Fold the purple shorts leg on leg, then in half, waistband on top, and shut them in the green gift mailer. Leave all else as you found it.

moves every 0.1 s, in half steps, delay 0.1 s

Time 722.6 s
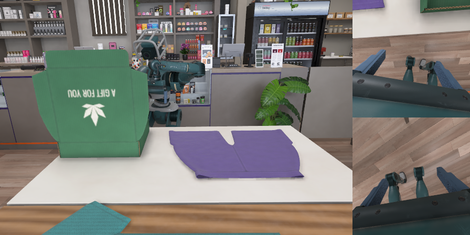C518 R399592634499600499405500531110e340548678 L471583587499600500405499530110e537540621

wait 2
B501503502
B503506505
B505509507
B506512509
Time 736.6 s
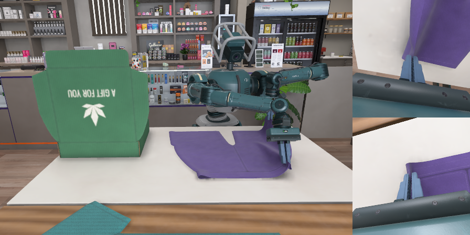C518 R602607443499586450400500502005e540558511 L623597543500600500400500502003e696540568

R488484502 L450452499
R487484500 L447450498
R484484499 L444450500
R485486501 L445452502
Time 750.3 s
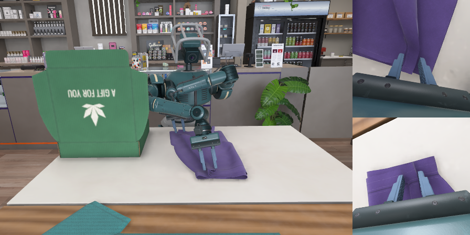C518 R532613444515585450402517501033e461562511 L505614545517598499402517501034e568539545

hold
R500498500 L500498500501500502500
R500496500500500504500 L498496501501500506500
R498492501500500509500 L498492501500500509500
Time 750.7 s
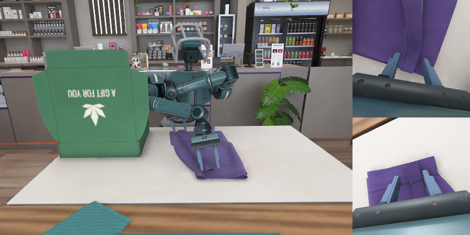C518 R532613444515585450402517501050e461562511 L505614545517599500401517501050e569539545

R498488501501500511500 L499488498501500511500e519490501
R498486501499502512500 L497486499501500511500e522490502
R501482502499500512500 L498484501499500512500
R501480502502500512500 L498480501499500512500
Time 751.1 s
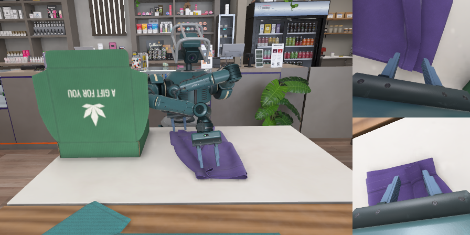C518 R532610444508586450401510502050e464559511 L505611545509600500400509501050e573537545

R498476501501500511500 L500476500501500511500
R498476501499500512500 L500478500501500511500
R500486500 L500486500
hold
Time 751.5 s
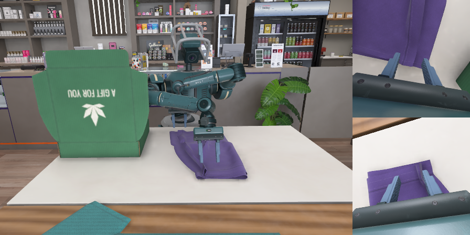C518 R532606445500587450400501501050e468556511 L505607545501600500400501501050e578536545

hold
R500500500
hold
R500500509500500500487 L503502494499500503488
R505500531 L516508478500500509500
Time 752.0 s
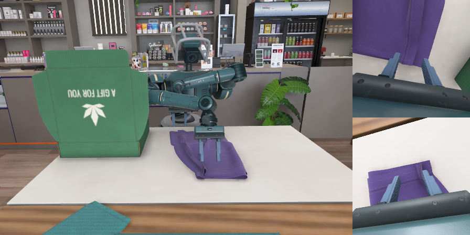C518 R532605445499587450400500502050e469556511 L505606545500600500400500501050e579536545

R510502549500500500475 L527512465501500515480
R510504553 L528512463500500518500
R507506548500500500480 L523512467500500518484
R505506545 L518512470499500516500
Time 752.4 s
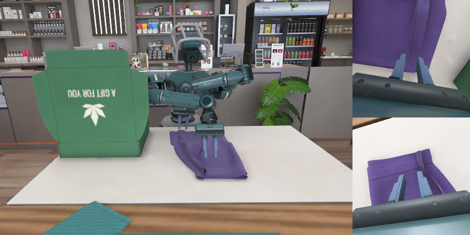C518 R534605454500586450400500501025e465555512 L510608538490600500401490501025e589540544

R504506538500500500484 L515512476499500516484
R503508532 L509514482499500516500
R501510529 L504514486500500513500
R500512525503500501500 L502516490
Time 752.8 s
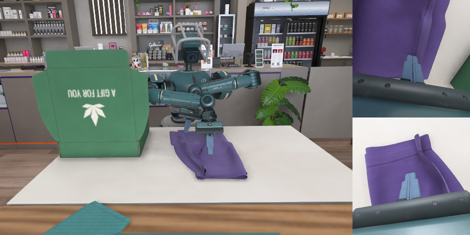C518 R535607462500586449400500501000e463554512 L513611533477597500403477501000e599546545

R500516521 L499516494501500502500
R500522518 L500516496
R499524516 L501518497e499504498
R499526512 L499520498e499504498
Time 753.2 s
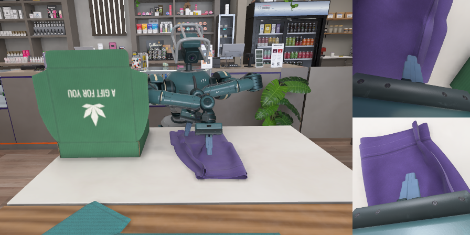C518 R534611467499587450400500501000e463555512 L513614531474597501403474501000e600549544

R497524508 L499516498e499504498
L500508500
hold
R500500500
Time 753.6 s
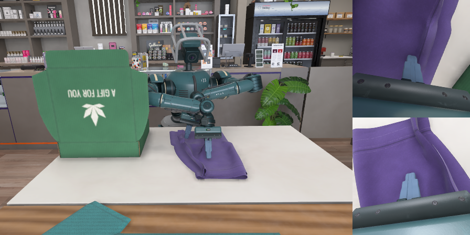C518 R534615469499587450400500501000e462557511 L513617531474597501403474501000e600550544

hold
R498502501
R493502499 L497502499
R487502500 L495504498
R484500499 L491504500
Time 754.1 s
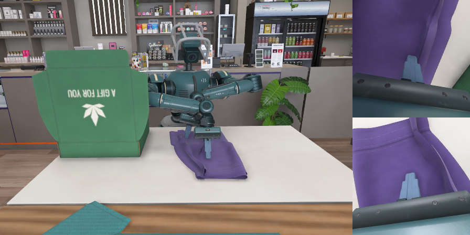C518 R533615469499587450400500501000e461557511 L513617531474597501403474501000e599550544

R481500499 L489502501
R479500500 L487502500
R478500500 L484502499
R475500500 L482502500
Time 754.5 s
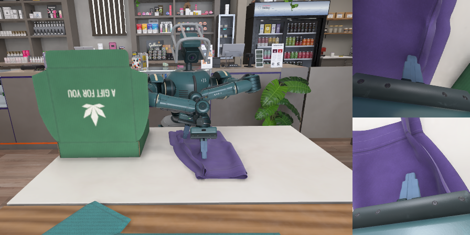C518 R529615469499587450400500501000e457557512 L510617531475597501403475502000e597550543

R473500501 L478502500
R470500500 L476502501
R469500501 L473502501
R466500500 L470502500
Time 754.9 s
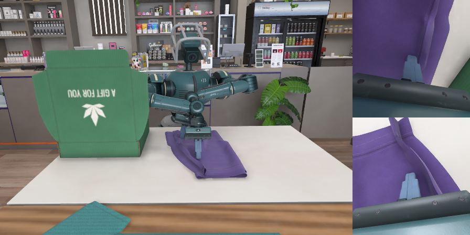C518 R523615469499587450400500501000e452557513 L506617531475597501403475501000e593551542

R464500501 L467502502
R462500500 L464502501
R468500499 L469502501
R482500500 L482502500
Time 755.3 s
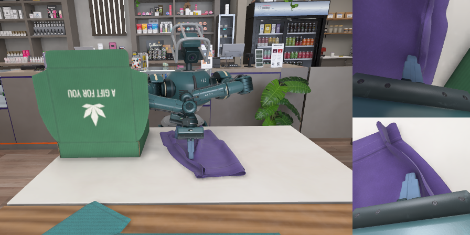C518 R515615469500587450400500501000e444557515 L499617531475597501403475502000e587551541

hold
hold
hold
hold
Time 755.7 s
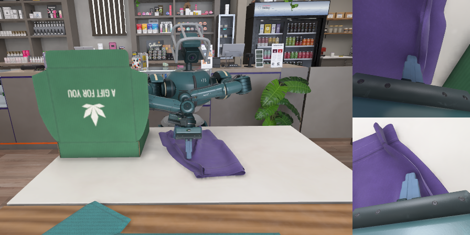C518 R513615470500587450400500501000e442557515 L498617531475597501403475502000e585551541

R500498500 L498502501500500500511
R503484496 L498492501499500498500
R507468492 L497484504499500494523
R512468489 L497480504500500491500
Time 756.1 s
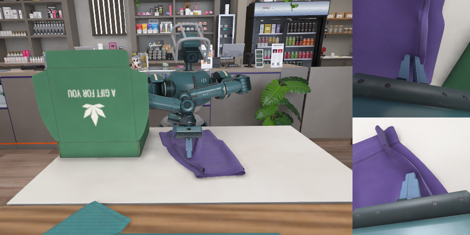C518 R514613469499587450400500501000e442556515 L497616531476597500403476502014e585551541

R517478484 L496482505500500491516e480476504
R525490475 L497486506500500491500
R535498463 L497490508500498491500
R545502449 L496496509500500491500
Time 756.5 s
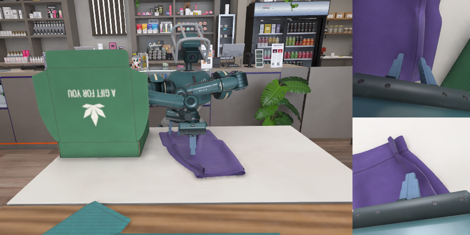C518 R518609464499587450400500501000e447554514 L497613533483599500401483502034e580546542

R556502439 L493500513500500491500
R559500435 L493502517501500488500
R554502435 L492504520501500488500
R542502442 L491504518500500491500
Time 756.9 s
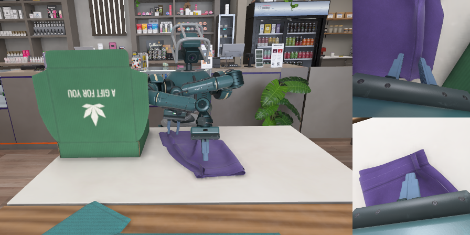C518 R530609451499587451400500501000e462556512 L495613536491600501400491501034e575545542

R528504454 L493504517500500491500
R514508466 L494504514499500489500
R502512474 L496506509500500491500
R496516480 L498506505500500496500
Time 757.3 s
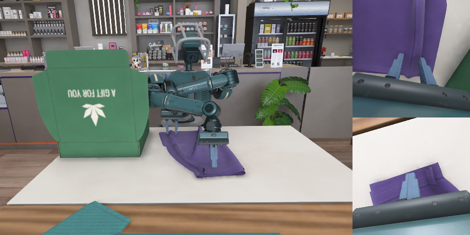C518 R535610441499587451400500501000e474559511 L494614539498600500400498501034e569544543

R496522484 L501508502
R496520488 L500510500
R494514492 L500512500
R491506496 L500512500
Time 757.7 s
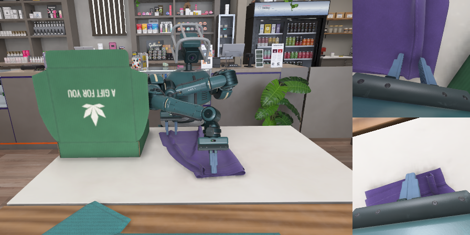C518 R535614438499587450400500501000e476561512 L494616540500600500400500501034e567544543

R490502498 L500512500
R488500499 L500508500
R487500500 L500504500
R484500499
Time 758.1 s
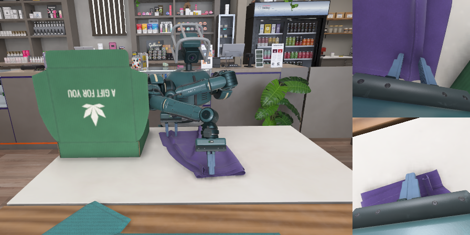C518 R532615438499587450400500501000e474562511 L494618540500600500400500501034e567545543

R479502500 L500502500
R478502500
R476500501
R473500501
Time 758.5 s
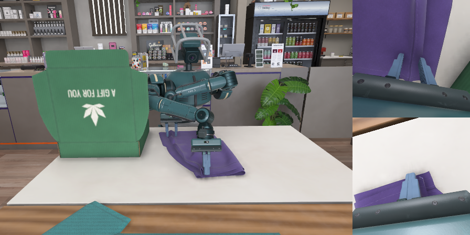C518 R528615438499587450400500501000e470561511 L494618540500600500400500501034e567545543

R470500500
R469500501
R466500500
R463500499
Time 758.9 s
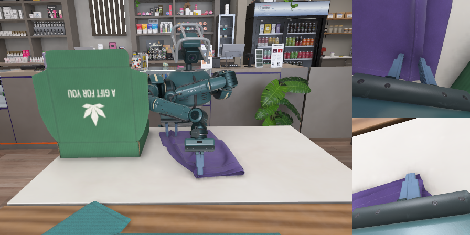C518 R521615438500587450400500501000e463561511 L494618540500600500400500501034e567545543

R466500500
R480500501
hold
hold
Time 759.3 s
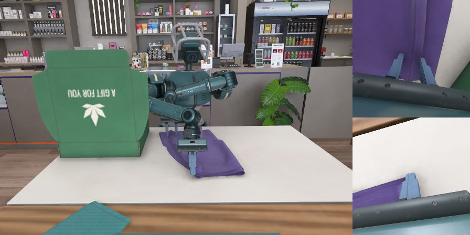C518 R515615438500587450400500501000e457561512 L494618540500600500400500501034e567545543

hold
R492500493 L500502500500500500493
R486500487 L500502500500500500490
R486500487
R490500489 L498502501500500500494
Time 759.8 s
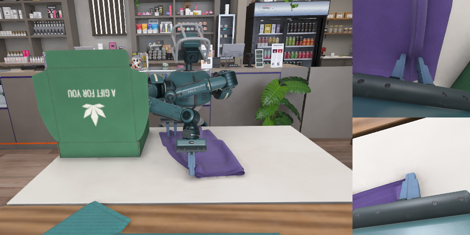C518 R514615437499587450400500501000e457561512 L494618540500600500400500501024e567545543

R492500493
R495500496 L499502498500500500496
R498496496
R504492498 L498502501500500500495
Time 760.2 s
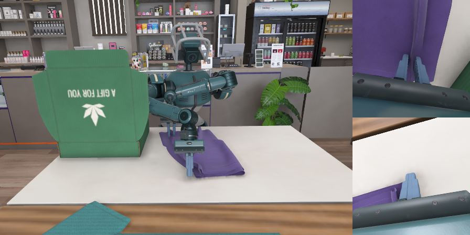C518 R512615435499587450400500501000e457561512 L494618540500600500400500501015e567545543

R507488501
R510484502 L497502499500500500495
R514478501 L497502499500500500495
R517474502
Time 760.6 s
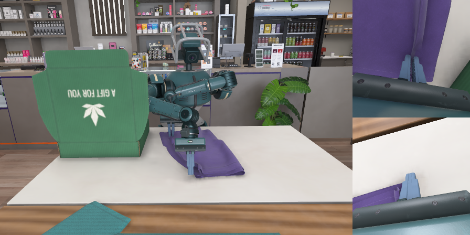C518 R514612435500587450400500501000e458560512 L493618540500600500400500501003e567546543

R522472502
R522468504
R528464506
R529466507
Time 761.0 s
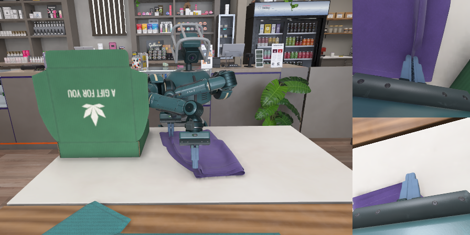C518 R518606436499587450400500501000e461557511 L493618540500600500400500501003e566546543

R518480504
R505494502
hold
hold
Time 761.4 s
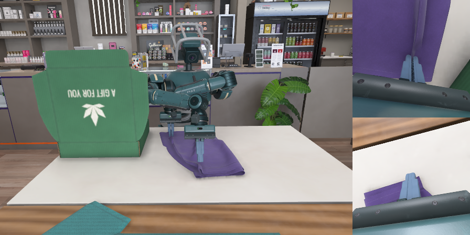C518 R522601437499587450400500501000e464555512 L493618540500600500400500501003e566546543

L498490501501500502500
L496480500501500506500
L496480500499500507500
L496486500499500507500
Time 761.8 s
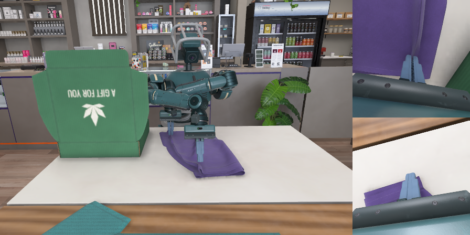C518 R522601437499587450400500501000e464555512 L493615540497600500400497501003e568545543

L493492499499500507500
L491498500502500508500
L488500499502500508500
L484500499500500509500
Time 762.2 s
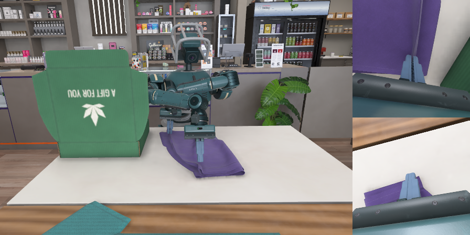C518 R522601437499587450400500501000e464555512 L491614540491600501400491501003e570545542

L480502501500500509500e498498501
L479502502500500509500e494500501
L476502501499500507500
L473502501500500509500
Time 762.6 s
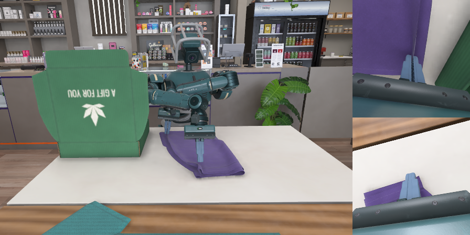C518 R522601437499587450400500501000e464555512 L487614540485599500401485501003e569546542

L470504502500500509500
L471504501499500507500
L480502501500500504500
hold
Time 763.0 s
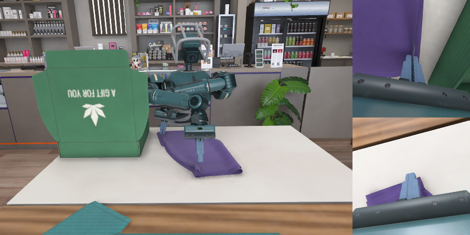C518 R522601437499587450400500501000e464555512 L481615540480598500402480501003e566548542

hold
hold
L500502500500500500511
hold
L500500500
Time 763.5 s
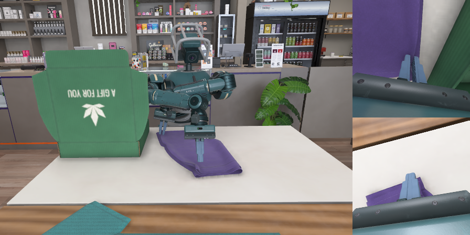C518 R522601437499587450400500501000e464555512 L480615540479598501402479501012e566548542

hold
L500500500500500500513
hold
L500498500
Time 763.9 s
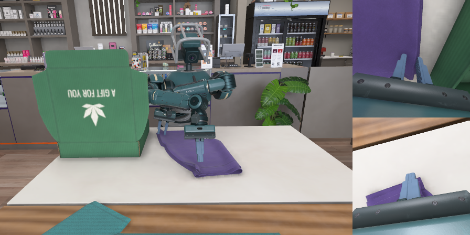C518 R522601437499587450400500501000e464555512 L480615540479598501402479501026e566548542

hold
L502500499500500500513
L502500499
L500498500
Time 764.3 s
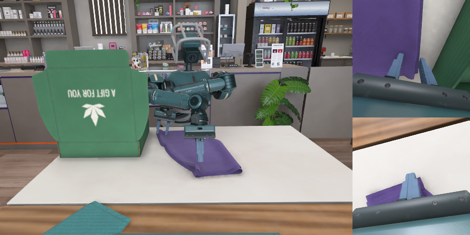C518 R522601437499587450400500501000e464555512 L480615540479598501402479501039e566548542

L500492500
L504486500
L511476499
L514466497
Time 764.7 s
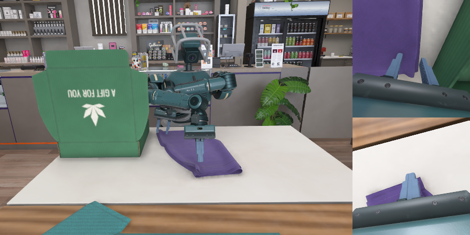C518 R522601437499587450400500501000e464555512 L481613540479598501402479501040e567547542

L519460497
L520460499500500500503
L525462496499500498500
L531464495499500494506
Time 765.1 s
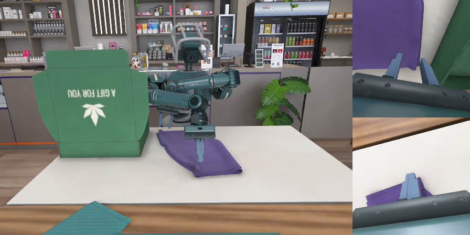C518 R522601437499587450400500501000e464555512 L485604540479598500402479501043e571544543

L537468494500500491500e522474507
L543468491502500490504e524474508
L552468486502500490500
L560470484500500491503
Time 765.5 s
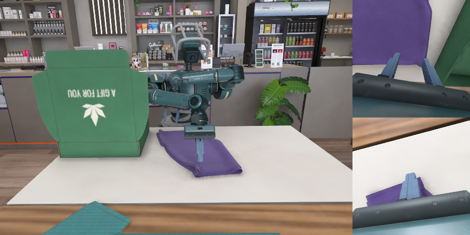C518 R522601437499587450400500501000e464555512 L494596538486599500401486501050e576538544

L566470483500500491500
L571468481500500491503
L577468480502500490500
L584470479502500490504
